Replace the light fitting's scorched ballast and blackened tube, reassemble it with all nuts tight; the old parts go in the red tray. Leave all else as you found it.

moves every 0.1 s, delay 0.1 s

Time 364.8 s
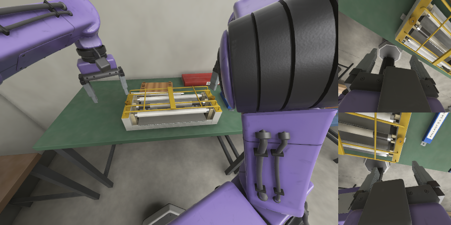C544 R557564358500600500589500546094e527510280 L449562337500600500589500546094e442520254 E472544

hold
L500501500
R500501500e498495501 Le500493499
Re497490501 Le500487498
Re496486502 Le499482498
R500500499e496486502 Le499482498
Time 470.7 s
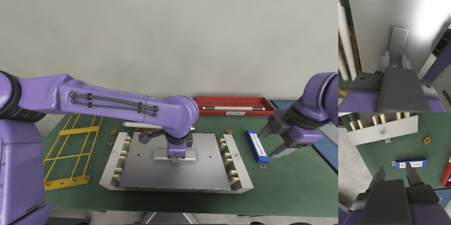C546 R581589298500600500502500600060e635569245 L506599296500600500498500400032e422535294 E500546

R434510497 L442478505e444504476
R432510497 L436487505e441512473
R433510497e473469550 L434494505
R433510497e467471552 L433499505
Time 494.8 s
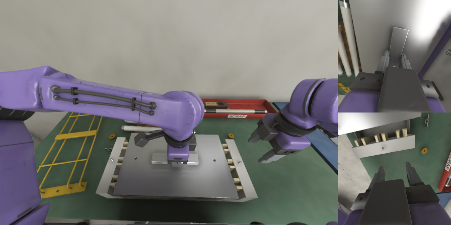C546 R577589295499600501502499600059e635569245 L507594289500600500498500400032e423531292 E500546

R531496498
R516498499
hold
R501500500
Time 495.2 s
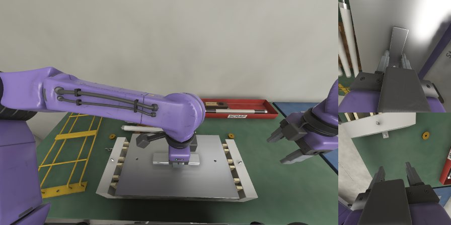C546 R589587293499600500502500600059e636574237 L507594289500600500498500400032e424531292 E500546

hold
hold
hold
R500500502 L500499503 B498500500
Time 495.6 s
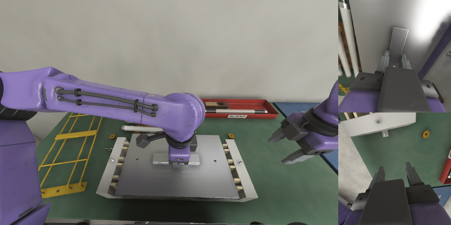C546 R590587293500600500502500600059e636574237 L507594289500600500498500400032e424531292 E500546

R500500506 L500499506 B494500500
R500499509 L500499510 B491500500
R500499511 L500499511 B489500500
R500499512 L499499512 B489500500
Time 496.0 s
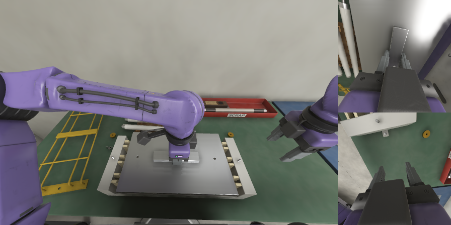C546 R590587296500600500502500600059e636574239 L508594292500600500498500400032e424531293 E500546

R500500512 L499499511 B490500500
R500500509 L499499509 B493500501
L500499505
hold
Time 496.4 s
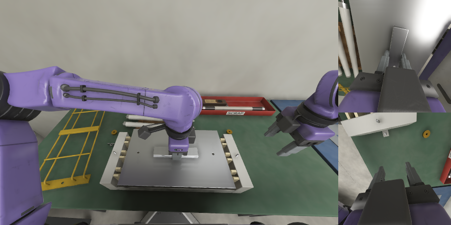C546 R590587299500600500502500600059e636572241 L507594296500600500498500400032e424532293 E500546

hold
hold
hold
L500500499
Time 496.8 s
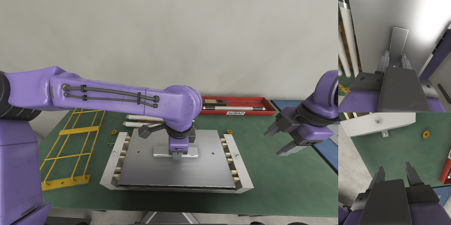C546 R590587300500600500502500600059e636572241 L507594296500600500498500400032e424532293 E500546

L500504499
L500510499
L500521499
L500530499
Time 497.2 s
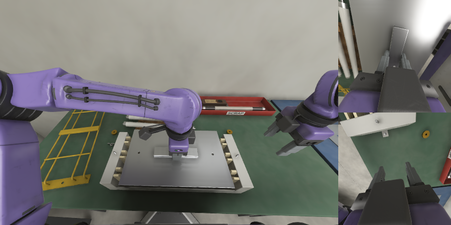C546 R590587300500600500502500600059e636572241 L508597296500600500498500400032e424533293 E500546

L500532499e503515511
L500528500
L500521500
L500515500
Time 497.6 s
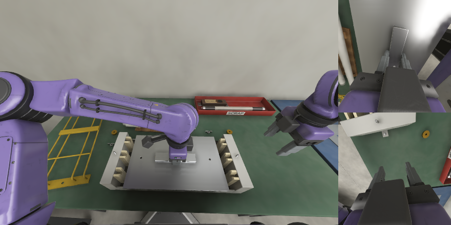C546 R590587300500600500502500600059e636572241 L508608295500600500498500400032e425537296 E500546

L500512499
L499509499
L499506500
hold
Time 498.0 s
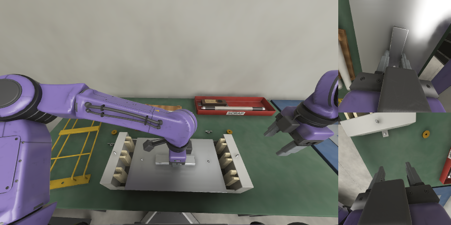C546 R590587300500600500502500600059e636572241 L508612295500600500498500400032e425539298 E500546

hold
hold
R495501505500500500470 L500502500500500500519
R489503510
R477506520 L500501500
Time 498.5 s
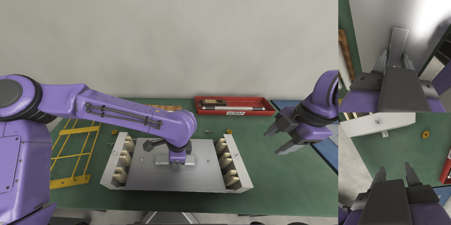C546 R588588301500600500502500600029e635571243 L508613296500600500498500400051e426540298 E500546

R467508530 L500499500
R458510538 L499493500
R453512543 L498486501
R450514545 L490475503e487492492
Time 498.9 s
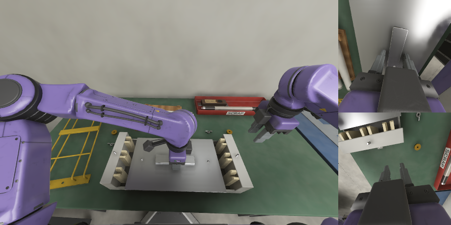C546 R578590311500600500502500600029e633565252 L508611296500600500498500400051e426539298 E500546

R450516545e474487556 L480467506500500500479e476492487
R451522543 L463468510e461496483
R454529540 L450474515e450501479
R462537533 L441482517e444508476
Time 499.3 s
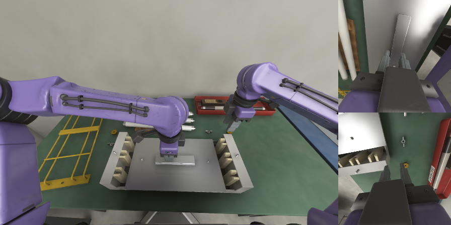C546 R561597326501600499502501600029e625559272 L499601298500600500498500400030e418536294 E500546

R471542525 L437488518e444513474
R483536515 L436492518e446517471
R492525507 L436493519e450519469
R498514502 L436494519e454521467
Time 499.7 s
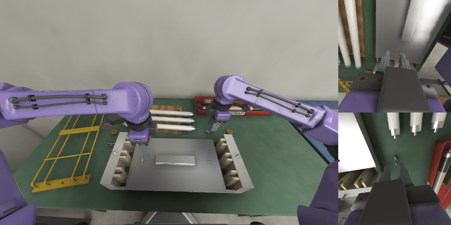C546 R552610334500600500502500600029e618563283 L478597304501600500498500400030e399540285 E500546

R499508500 L435494519e459523466
R500504500500501500500 L435497519e463525466
L436502518e467527467
L439513518
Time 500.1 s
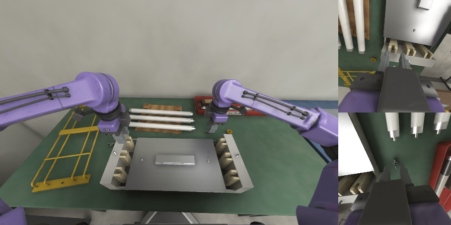C546 R551613334500600500502500600029e618565283 L456595311501600500498500400030e383548273 E500546

L444525516
L456537513
L469543509
L483537505
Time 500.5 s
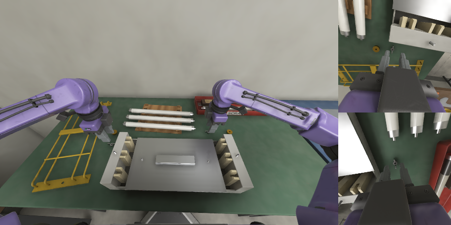C546 R551613335500600500502500600029e618565284 L437606317501600500498500400030e374561262 E500546

L493526502
L498514500
L499508500
hold
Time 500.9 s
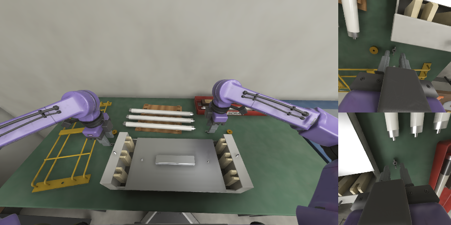C546 R551613334500600500502500600029e618565283 L435612317500600500497500400030e373563261 E500546

L500502500
hold
hold
hold
hold
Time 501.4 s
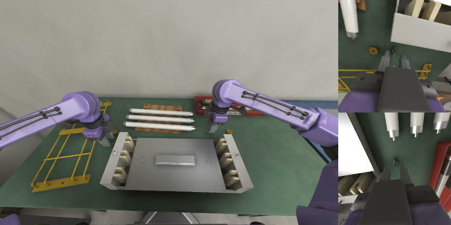C546 R551613334500600500502500600029e618565283 L435613317500600500498500400030e373564261 E500546

hold
R500503500 L500506501
R500506500500499500500 L500513501500499500500
R500512501 L500518501
R501516501 L500517500
R501515501 L500511500
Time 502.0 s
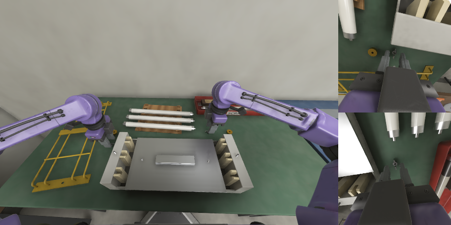C546 R551615335500600500502500600029e618565284 L435617317500600500498500400030e373564262 E500546

R500512500 L500505499
hold
hold
L500500500
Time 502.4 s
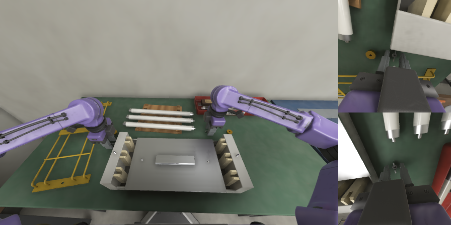C546 R551619335500600500501500600029e618567284 L435620317500600500499500400030e372565261 E500546

R500500500 L500500500500500500471
hold
hold
hold
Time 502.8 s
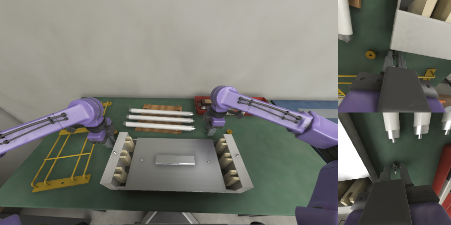C546 R551619335500600500501500600029e618567284 L435620317500600500498500400003e372565261 E500546

R500500500500500500470
hold
hold
hold
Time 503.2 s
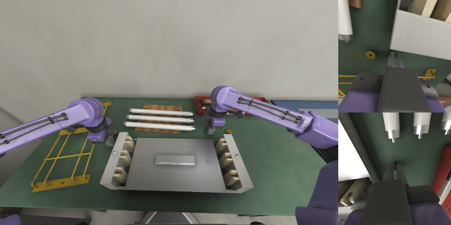C546 R551619335500600500502500600003e618567284 L435620317500600500499500400003e372565261 E500546

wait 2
R500493499 L500495500
R499486496 L500487500
R496475486500499500500 L501474500
R493468473500498500500e504487492 L504463498
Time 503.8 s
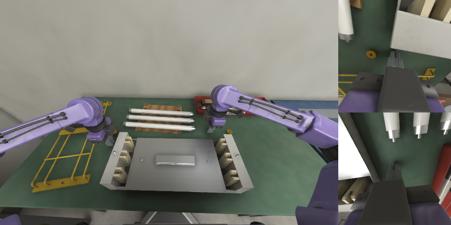C546 R551617334500600500502500600003e618566283 L435618317500600500498500400003e372565261 E500546

R489465459500496500500e507486488 L508452495
R486467448500495500500e507485487 L515447492500501500500e507481507
R483471441500495500500e506482486 L525449487500502500500
R482474439499495500500e504482488 L535458482
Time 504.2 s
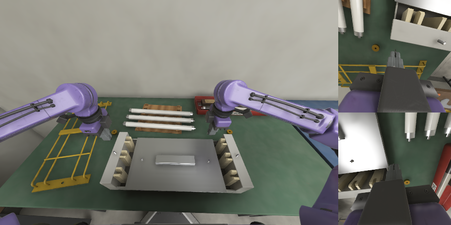C546 R547605320500600501497499600003e621560279 L438601316500600500498500400003e375557263 E500546

R483478441499495500500e502483490 L545473477500503500500
R486480447499495500500 L551488473500503500500
R489486460 L554500472500504500500
R493491474499498500500 L554506472
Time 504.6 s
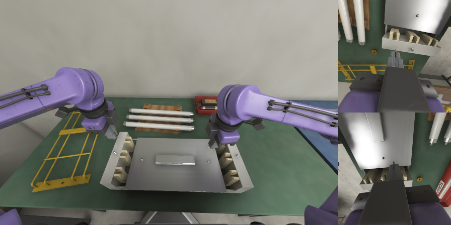C546 R542598302500600501492499600003e621555276 L451592309500600501495501400003e379550268 E500546

R496495486 L550509474499503499500e526482525
R498497493 L545509477e526486524
L533507483499502499500
R499499498 L521504489
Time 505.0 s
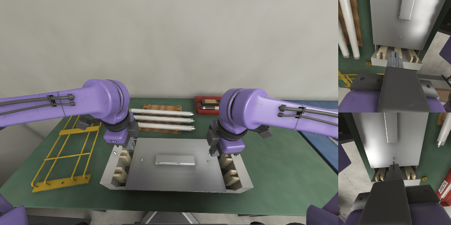C546 R540595295500600500490500600003e621552275 L469594300499600500492500400003e389543277 E500546

L511502494500501499500
L506502497
hold
hold
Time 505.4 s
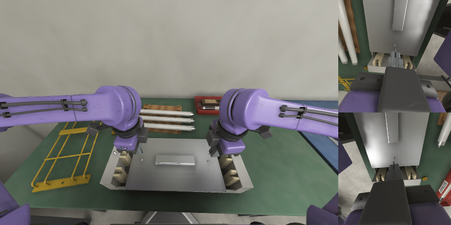C546 R540595295500600500490500600003e621552275 L475595297500600500491500400003e393541280 E500546

hold
hold
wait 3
R500505500 L500505499
R499512500 L500511499
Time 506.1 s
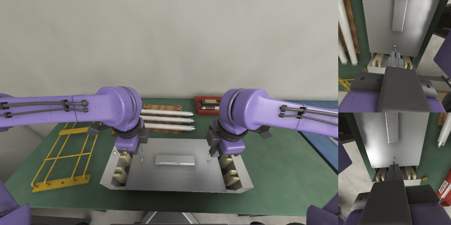C546 R540595295500600500490500600003e621552275 L475595297500600500491500400003e393541280 E500546

R499523501 L499522499
R499530501 L499529500
R499529501 L499529500
R500523500e502514504 L500524500e498513507
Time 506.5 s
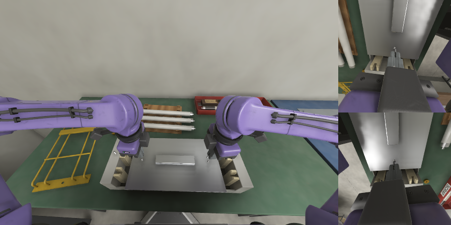C546 R540602295500600500490500600003e621555276 L475602296500600500491500400003e392543281 E500546

R500516500 L500517499
R500512499 L500512499
R500508500 L500507500
hold
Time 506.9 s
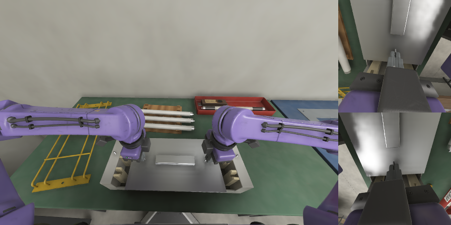C546 R540609295500600500490500600003e621559277 L475609296500600500491500400003e392547283 E500546

hold
hold
R500503500499513500500 L500502499500514500500
R500502500500528500500 L500502499500528500500
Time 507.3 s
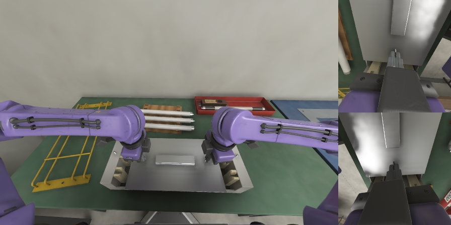C546 R540609295500600501490499600003e621559277 L475609297500600500491500400003e392547284 E500546

R500502500500546500500e500492497 L500502499500545500500e498517507
R500502500500557501500 L500502499499556500500
R500502500500564501500 L500501499499563501500e498524510
R500502500500567501500 L500501499500566501500
